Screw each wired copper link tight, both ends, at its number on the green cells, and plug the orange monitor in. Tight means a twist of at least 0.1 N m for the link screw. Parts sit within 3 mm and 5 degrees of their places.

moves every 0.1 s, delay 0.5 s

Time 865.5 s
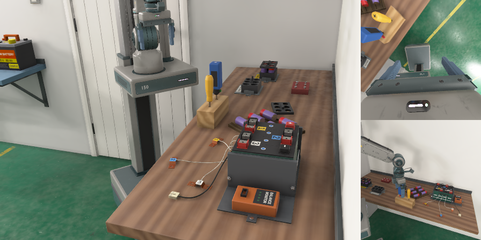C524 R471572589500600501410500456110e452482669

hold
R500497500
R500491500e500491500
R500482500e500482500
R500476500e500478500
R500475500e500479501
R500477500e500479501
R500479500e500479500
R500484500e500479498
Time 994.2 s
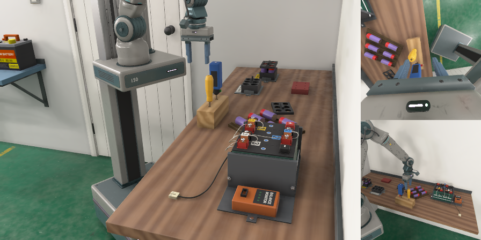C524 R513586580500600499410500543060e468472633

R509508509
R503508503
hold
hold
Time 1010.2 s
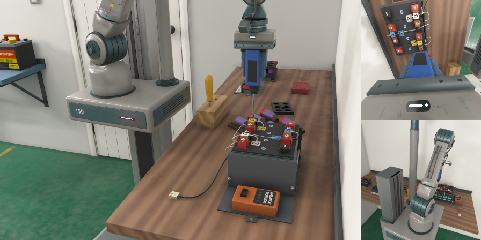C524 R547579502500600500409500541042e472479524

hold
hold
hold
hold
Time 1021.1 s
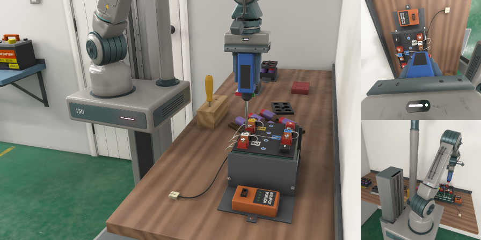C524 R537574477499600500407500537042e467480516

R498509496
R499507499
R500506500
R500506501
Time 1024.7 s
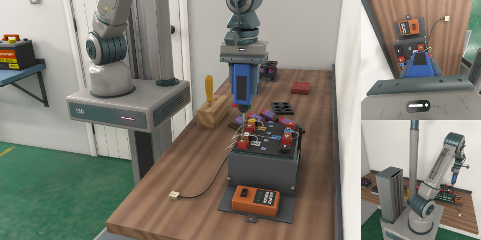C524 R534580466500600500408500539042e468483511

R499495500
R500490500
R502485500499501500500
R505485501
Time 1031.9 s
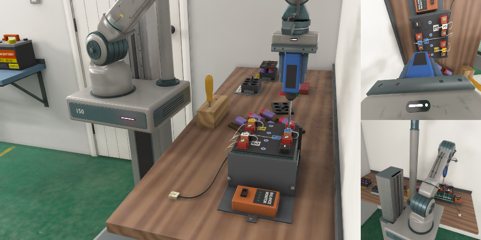C524 R568578480500600500409500541042e489497512

hold
R500509500
hold
R500509499
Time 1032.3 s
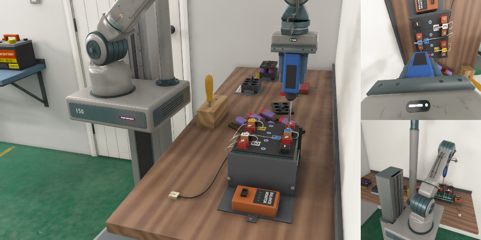C524 R568579480500600500409500541042e489497512

R500509499
hold
R500509500
hold
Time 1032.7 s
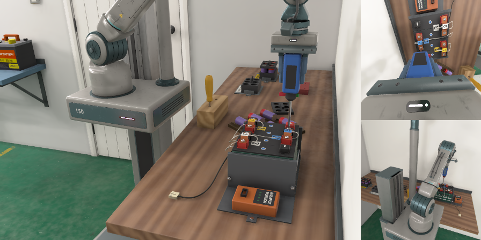C524 R568579480500600500409500541042e489497512

R500509499
R500509499
hold
R500509500
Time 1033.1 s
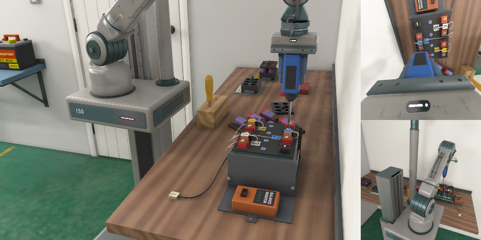C524 R568579480500600500409500541042e489497512

hold
R500509499
R500509499
hold
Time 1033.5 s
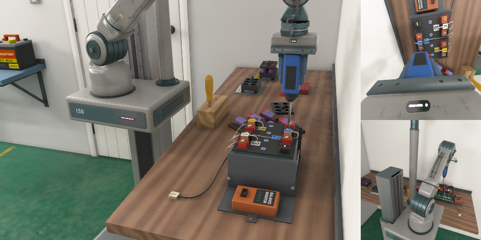C524 R568579480500600500409500541042e489497512

hold
hold
hold
hold
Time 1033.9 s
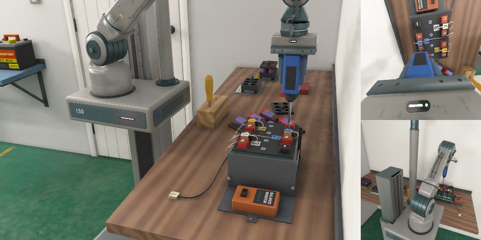C524 R568579480500600500409500541042e489497512

hold
hold
hold
hold
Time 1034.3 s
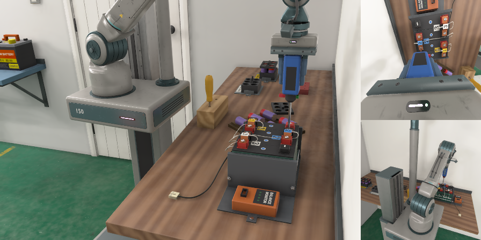C524 R568580480500600500408500540042e489497512

Re498503491
R500508500e494505484
Re493506481
Re494508481
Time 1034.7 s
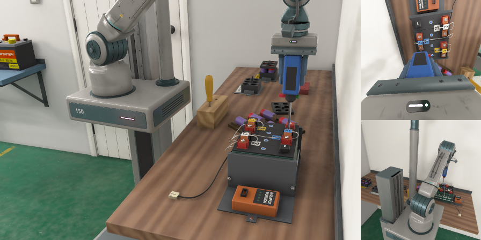C524 R568580480500600500408500539042e490497512

Re494509480
Re494510480
R500509499e494511480
R500507499501500500500e495511482
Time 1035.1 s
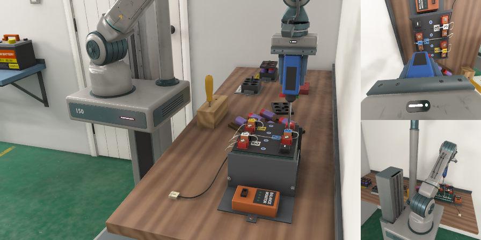C524 R568580480500600500408500539042e488498509

R500502499501498500500e496506489
R499495499501496500500e497501496
R499486501500497500500e497497501
R498479505
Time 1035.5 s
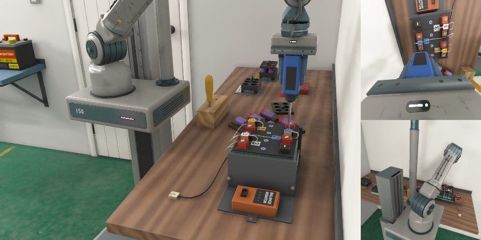C524 R568580480500600499408500540042e485500502

R494482514500501500500
R491488524500502500500
R487492534500502500500
R483495543500502500500
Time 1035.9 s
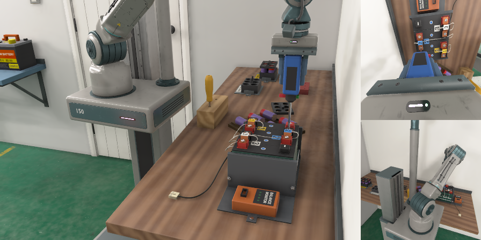C524 R568579480500600500407500537042e483503497

R481499548500503500500
R480501551
R480502552e487481519
R480503551e489483518
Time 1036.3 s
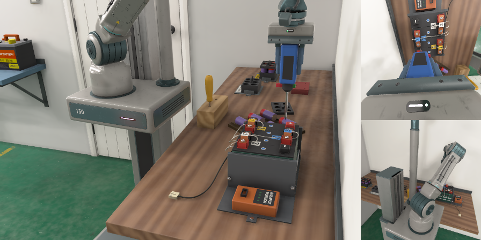C524 R566573486500600500407500537042e480498501

R480503551e490484520
R481503552
R481503552
R480503551
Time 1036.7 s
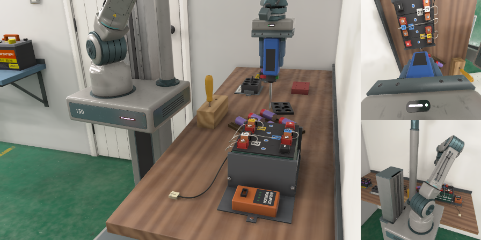C524 R558572505500600500409500540042e474487509

R480503551
R480503551
R481503551
R481503551
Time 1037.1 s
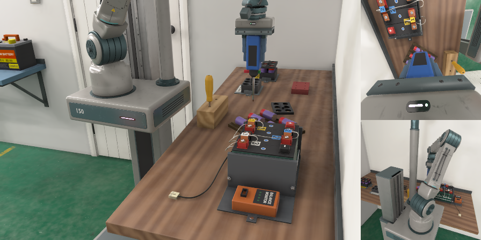C524 R549574531500600499408500540042e468479521

R480504551
R480505551e502498515
R481507551e507501511
R482510548e514505505
